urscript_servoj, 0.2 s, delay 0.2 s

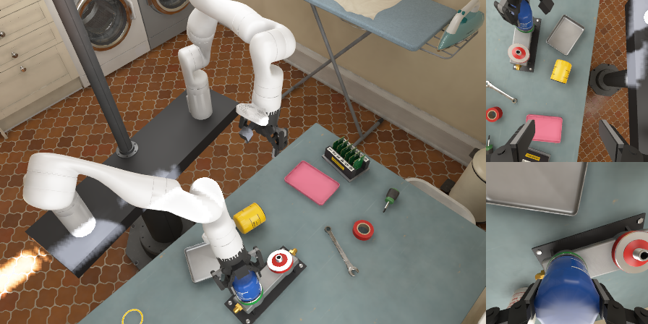R joints -10 46 -45 78 50 57 107, 687 -220 925, 34 -6 -94, 44 89 11, 67. L joints 25 29 3 60 -10 87 70, 540 77 1094, 1 -16 -99, -100 3 -1, 85. Camera 943 -514 1960, -38 47 -80, 81 58 -4
servoj([-0.1728, 0.7965, -0.7860, 1.3663, 0.8811, 0.9875, 1.8647]) # right
rq_move(55) # right
servoj([0.4308, 0.5074, 0.0583, 1.0455, -0.1756, 1.5227, 1.2201]) # left
rq_move(0) # left

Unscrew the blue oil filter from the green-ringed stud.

servoj([-0.2920, 0.9391, -1.1255, 1.3564, 1.1552, 1.1746, 2.2607]) # right
rq_move(83) # right
servoj([0.4310, 0.5079, 0.0584, 1.0443, -0.1752, 1.5244, 1.2197]) # left
